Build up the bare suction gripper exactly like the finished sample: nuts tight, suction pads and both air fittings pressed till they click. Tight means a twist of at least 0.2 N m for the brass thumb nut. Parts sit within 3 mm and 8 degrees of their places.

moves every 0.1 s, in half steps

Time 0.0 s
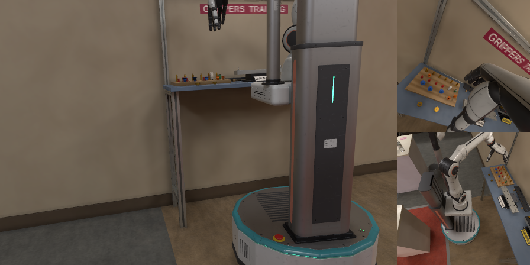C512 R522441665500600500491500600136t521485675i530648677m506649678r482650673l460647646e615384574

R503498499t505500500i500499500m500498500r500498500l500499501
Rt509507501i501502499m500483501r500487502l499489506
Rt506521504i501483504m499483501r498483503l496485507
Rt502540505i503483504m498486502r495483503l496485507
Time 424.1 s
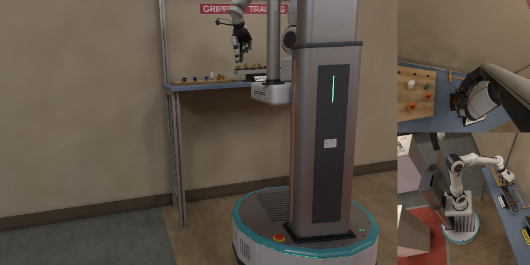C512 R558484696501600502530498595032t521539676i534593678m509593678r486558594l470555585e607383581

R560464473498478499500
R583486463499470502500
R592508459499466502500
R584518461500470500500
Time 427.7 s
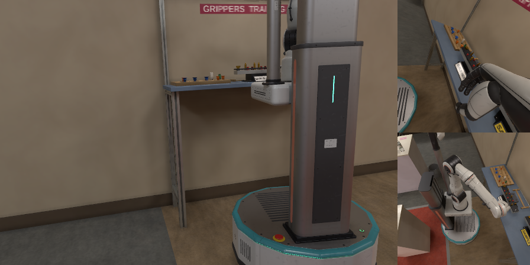C512 R635489668504600498416504554032t521540676i534593677m509593678r486558594l470555585e609383578

R419434541498478499500
R411446536498476499500
R404456531498476499500
R400466526500476500500
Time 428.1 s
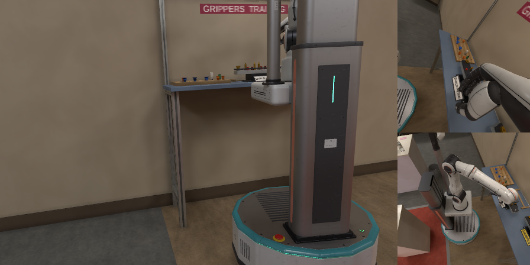C512 R616477676508600497408508538032t521540676i534593677m509593678r486558594l470555585e609383577

R394474521500474500500
R392484515500474500500
R390490512500474500500
R389494509500474500500
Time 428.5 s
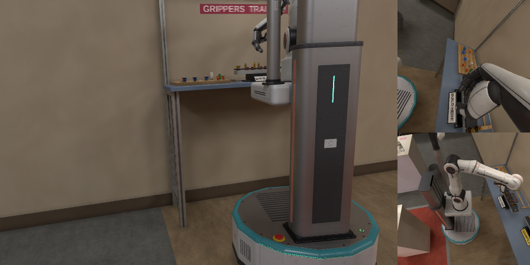C512 R593473680511599498403511519032t521540676i534593677m509593678r486558594l470555585e609383579

R390494507500474500500
R390494503502472501500
R392496495501474503500
R392498490499474502500
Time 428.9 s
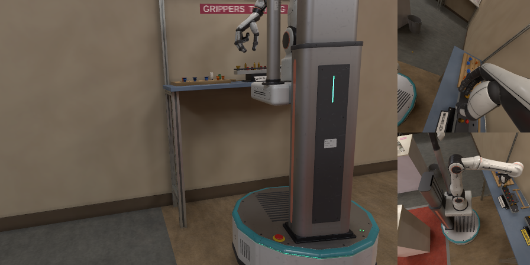C512 R569472680514599500401514499032t521540676i534593677m509593678r486558594l470555585e608384585

R390498485500474500500
R391498478502474501500
R392498472502474501500
R397500468500474500500
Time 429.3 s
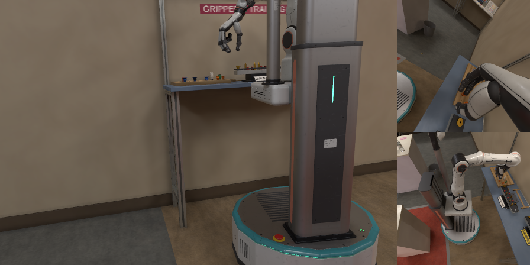C512 R545471676516599503403516480032t521540676i534593677m509593678r486558594l470555585e604384591

R395500462499474502500
R402500459501476503500
R404502455502476501500
R402502450502476501500
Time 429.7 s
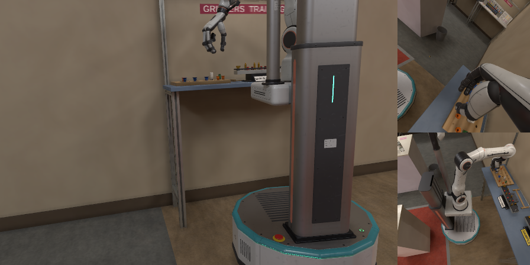C512 R523472667517598507409518462032t521540676i534593677m509593678r486558594l470555585e598386595

R404504447500476500500
R406502443499476502500
R408502442499478502500
R409504440500478500500
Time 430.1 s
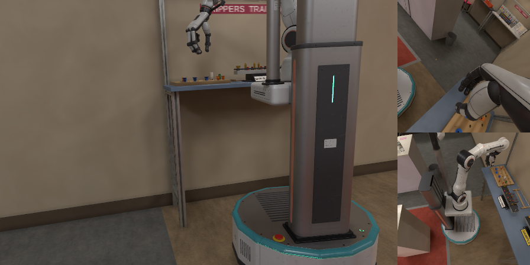C512 R502472655517598510418520447032t521540676i534593677m509593678r486558594l470555585e589388598

R410504443500478500500
R413504447501478503500
R422502451501480503500
R441502462499484502500
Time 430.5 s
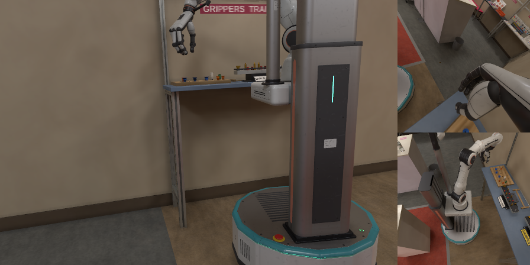C512 R483473643516598514428521434032t521540676i534593677m509593678r486558594l470555585e578392600

R463502476499490502500
R485502490
R497500496
hold
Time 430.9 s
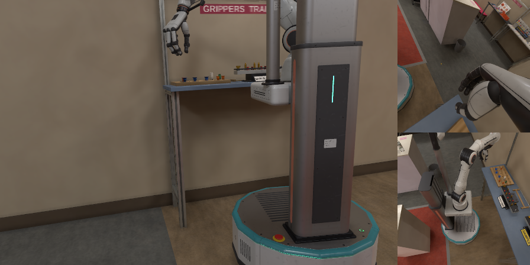C512 R478473639515598514431521431032t521540676i534593677m509593678r486558594l470555585e574394601

hold
B500501501
B500503506
B499508514
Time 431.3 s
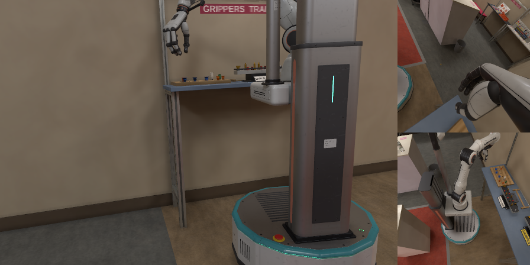C512 R477473639515598514431520431032t521540676i534593677m509593678r486558594l470555585e573394601

B498514524
B497520533
B496524542
B495528550
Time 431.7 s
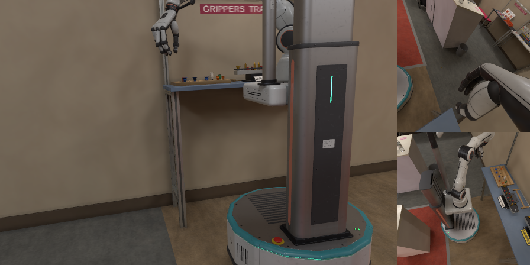C512 R462474624513598515438520424032t521540676i534593677m509593678r486558594l470555585e562394595

B494532557
B493536564
B493539569
B492541573
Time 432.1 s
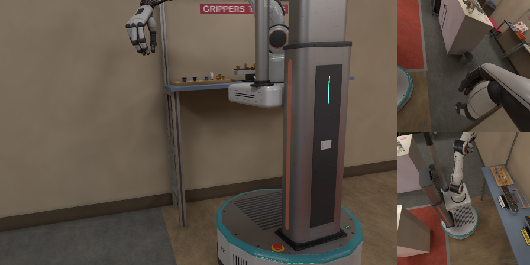C512 R439474590510598518453521414032t521540676i534593677m509593678r486558594l470555585e542394581

B491544578
B491546581
B491547582
B491546582
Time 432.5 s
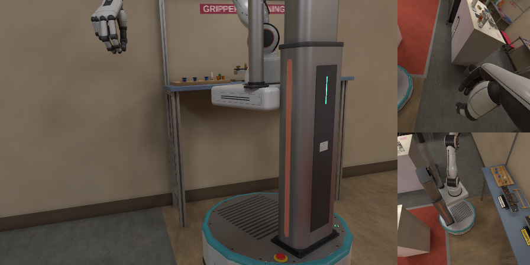C512 R419474543506598520475521405032t521540676i534593677m509593678r486558594l470555585e521394558

B490546582
B491545580
B491543577
B492541573
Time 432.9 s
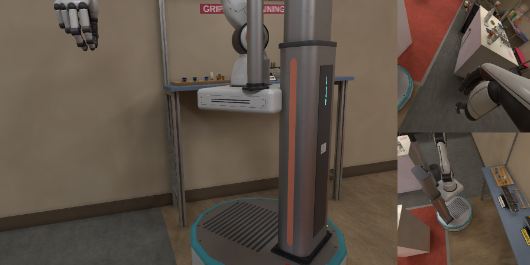C512 R410474491501598521498521402032t521540676i534593677m509593678r486558594l470555585e507394531

B493538567
B494534560
B495530554
B495526546
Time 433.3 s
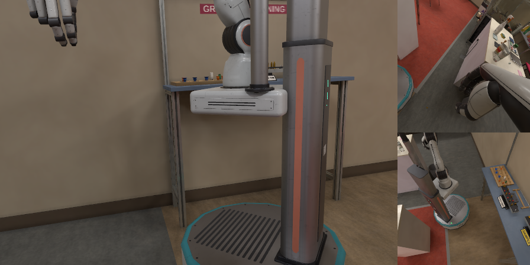C512 R413473451497598521516521404032t521540676i534593677m509593678r486558594l470555585e500394507

B496522539
B497517530
B499512521
B500506511
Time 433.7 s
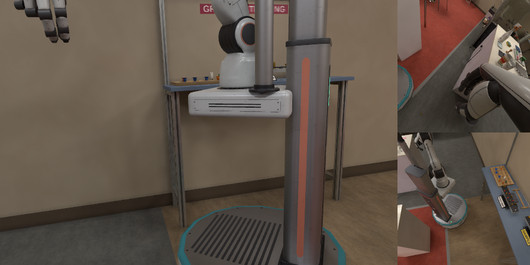C512 R417473431495598521525521406032t521540676i534593677m509593678r486558594l470555585e498394495

hold
hold
hold
hold
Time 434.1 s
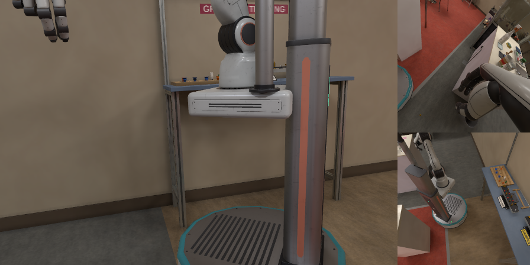C512 R417473430495598520526521406032t521540676i534593677m509593678r486558594l470555585e498394495

hold
R502500501
R502506501e498510499
R504516502e498518499
R504522502e500526500
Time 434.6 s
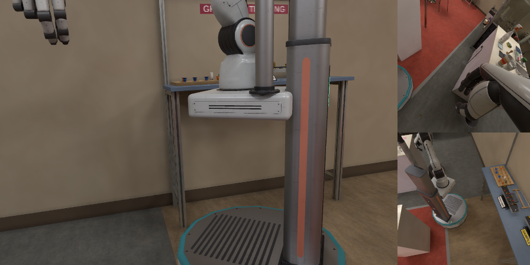C512 R417476430495598520526521406032t521540676i534593677m509593678r486558594l470555585e498395495

R502526501e498530499
R501532503e498536499
R501538503e498540499
R502544501e498542499
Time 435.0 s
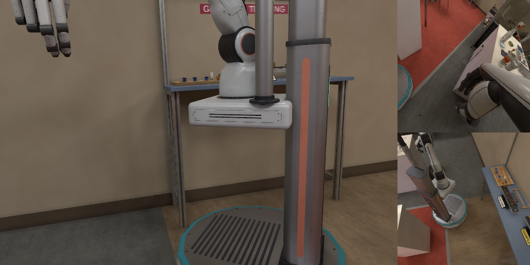C512 R417483430495598520526521406032t521540676i534593677m509593678r486558594l470555585e498403495

R502550501e498542499
R502546501e498542499
R502540501e498542499
R502536501e500542500
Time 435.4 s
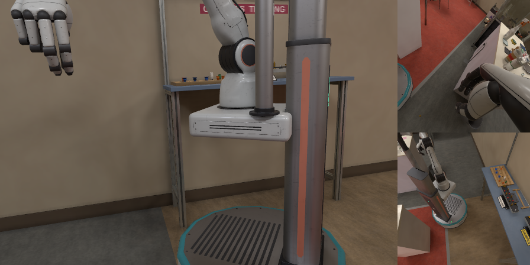C512 R417493430495598520526521406032t521540676i534593677m509593678r486558594l470555585e498412495

R502540501e500542500
R502540501e498542499
R502538501e500542500
R504538502e500542500
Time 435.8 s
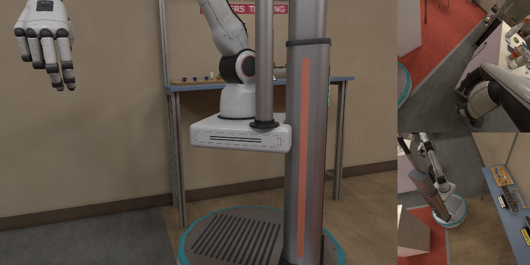C512 R417502430495598520526521406032t521540676i534593677m509593678r486558594l470555585e498421495

R504540502e500542500
R502540501e498544499
R500540500e498542499
R502538501e498542499
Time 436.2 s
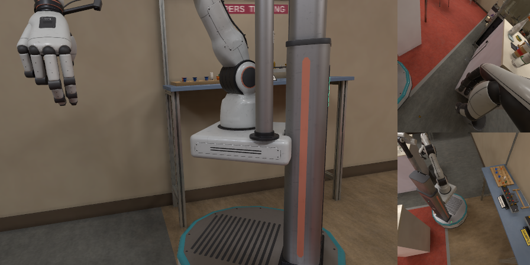C512 R417511430495598520526521406032t521540676i534593677m509593678r486558594l470555585e498430495

R502540501e500544500
R502540501e500544500
R501540503e498544499
R501542503e498542499
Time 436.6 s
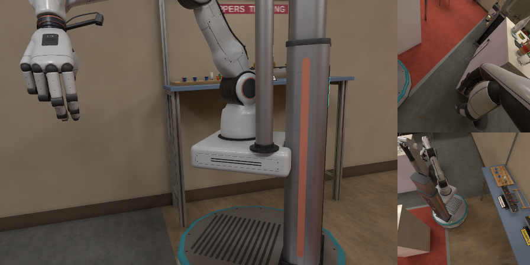C512 R417520430495598520526521406032t521540676i534593677m509593678r486558594l470555585e498439495

R502542501e498542499
R502538501e498542499
R502536501e500542500
R502538501e500542500
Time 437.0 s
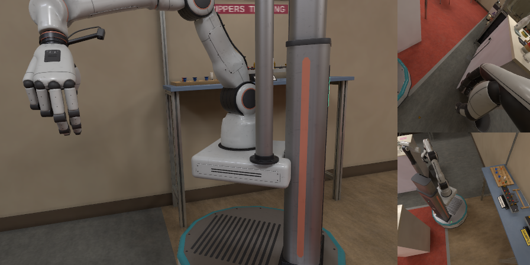C512 R417529430495598520526521406032t521540676i534593677m509593678r486558594l470555585e498448495

R502542501e498542499
R502540501e498542499
R502538501e500542500
R502538501e500542500
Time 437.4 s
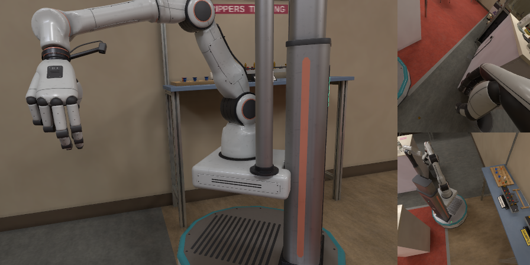C512 R417538430495598520526521406032t521540676i534593677m509593678r486558594l470555585e498457495

R502540501e498542499
R502540501e498542499
R502538501e498542499
R502538501e500542500
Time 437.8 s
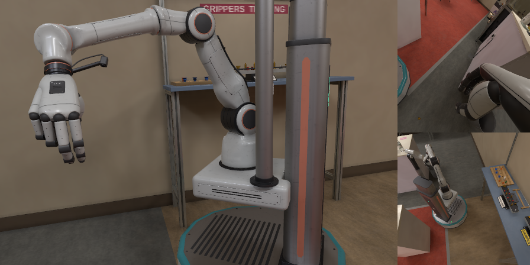C512 R417547430495598520526521406032t521540676i534593677m509593678r486558594l470555585e498466495

R502542501e498544499
R502542501e498544499
R502542501e498542499
R501540503e498542499
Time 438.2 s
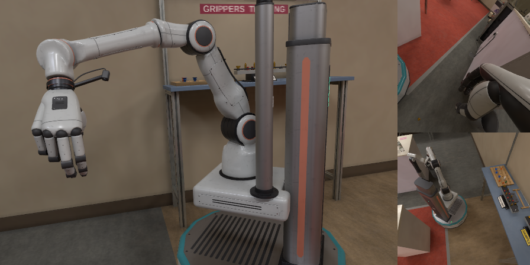C512 R417557430495598520526521406032t521540676i534593677m509593678r486558594l470555585e498475495

R501540503e498542499
R502538501e498542499
R502536501e498542499
R500536500e498542499
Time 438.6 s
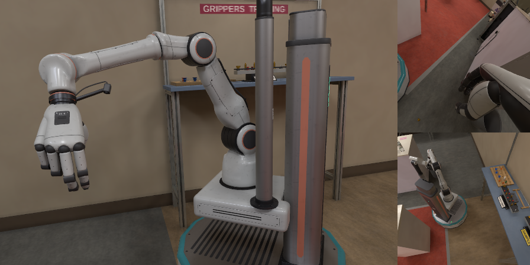C512 R417566430495598520526521406032t521540676i534593677m509593678r486558594l470555585e498484495

R500534500e500542500
R502528501e500542500
R502520501e500532500
R502514501e498518499
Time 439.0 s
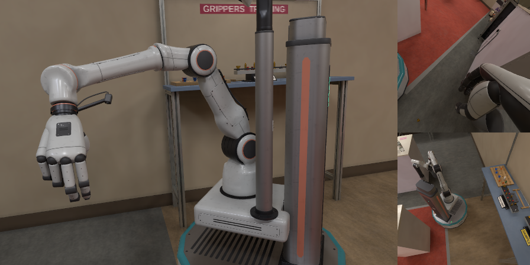C512 R417572430495598520526521406032t521540676i534593677m509593678r486558594l470555585e498493495

R502510501e498508499
hold
hold
hold
Rt510495501i496504501m497492501r499498494l501499494
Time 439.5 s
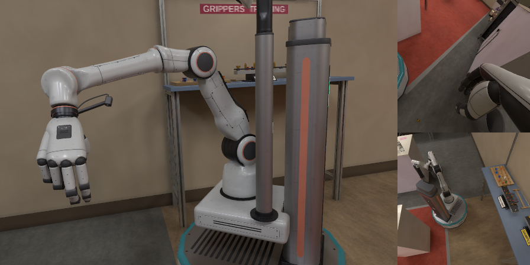C512 R417573430495598520526521406032t521540676i534593677m509593678r486558594l470555585e498493495

Rm497485494
Rm498485493r500498494
Ri499501500m501485493r500498494l500499497
Rm501486492
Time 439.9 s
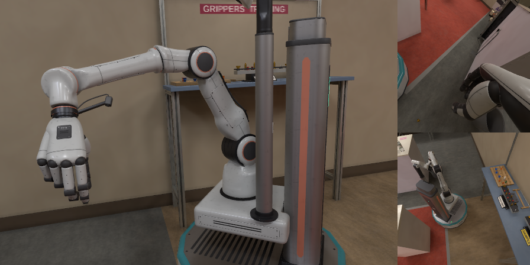C512 R417573430495598520526521406030t531535677i530597678m506576671r486555587l470554579e498493495

Rm501486492
Rm500487491l501500500
Rm500488490
Rm500488490
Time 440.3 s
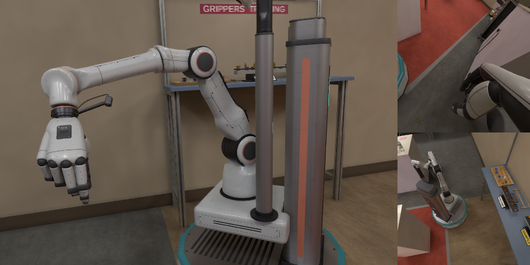C512 R417573430495598520526521406022t531535677i530597678m507559660r486554584l470554577e498493495

Rm500489489
Rm500489489
Rm500490489
R501500503m500491488
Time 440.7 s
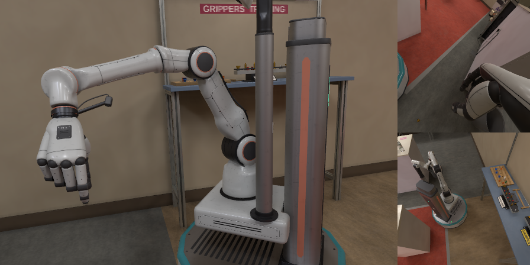C512 R417573430495598520526521406015t531535677i530597678m507545646r486554584l470554577e498493495

R502512505501504503500m501492488
R502530510503510506500m501495491
R502550517506516510500m500497493
R504564522506522514500m500499494
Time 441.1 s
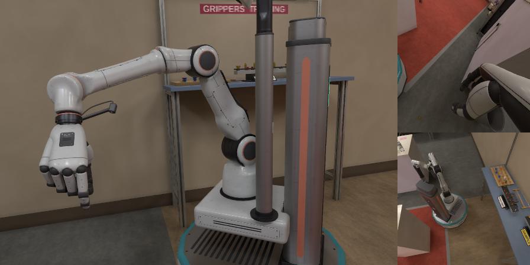C512 R417580432493597523518524405011t531534677i530597678m508537633r486554584l470554577e501492496

R505570525507524517500m500500495
R505574525507524517500m500501495
R505574525507524517500m500501495
R504576527507524517500m500501495
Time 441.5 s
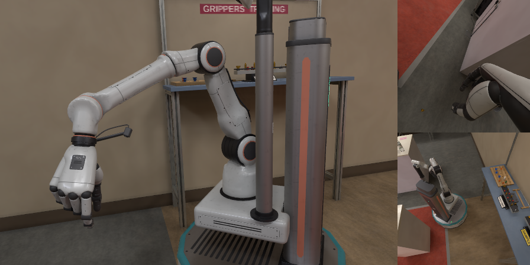C512 R417596438487594530497530405011t531534677i530597678m508537626r486554584l470554577e506490498

R504576527507524517500m500501495
R503576524507524517500m500501495
R503576524508526518500m500501495
R503576524508524518500m500501495
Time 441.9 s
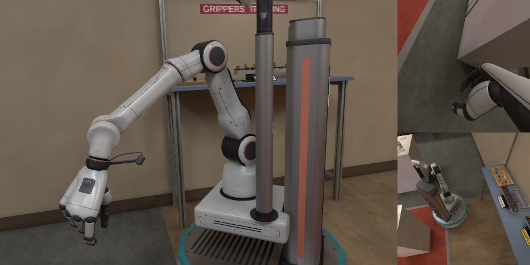C512 R417613444483591539475534409012t531534677i530597678m508539620r486554584l470554577e507490497

R504568522507520517500m500501495
R504564522505520516500m500502496
R501556519506518514500m500502496
R502552517507516513500m500502496
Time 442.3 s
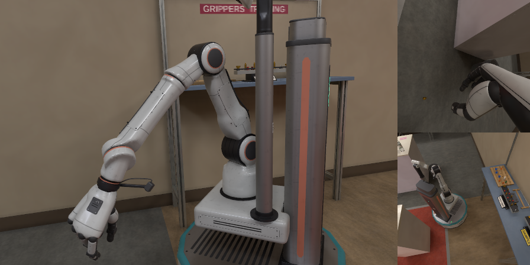C512 R417627449481587546458535416013t531534677i530597678m508541614r486554584l470554577e504491493

R503548515505514512500m500502495
R501548514505514512500m500502496
R500548516505514512500m500502496
R500550516505516512500m500502496
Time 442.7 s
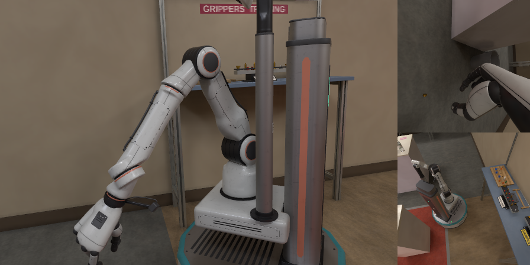C512 R417638452480584551446534423014t531534677i530597678m508543608r486554584l470554577e500494489

R502552517505516512500m500502496
R501558519506518514500m500502496
R499566522508522515500m500502496
R497572523508524518500m500503496
